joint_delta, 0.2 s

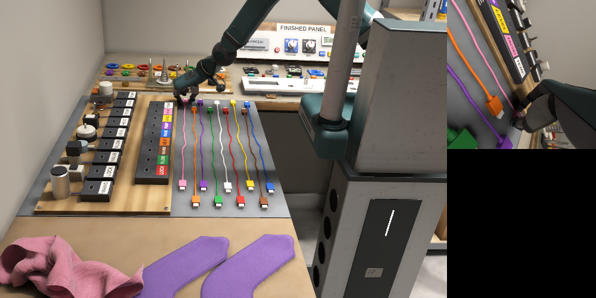R joints -61 41 107 -13 -39, 365 526 16, 44 1 -90, -2 100 0, 6, tips 15 32 125, 15 62 127, 6 44 75. Torso joints 626. Base. Camera -1002 518 608, 87 -8 -49, -6 -100 6

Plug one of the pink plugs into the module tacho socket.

R501502499502499494t501509497i502488496m500500497 B500500500
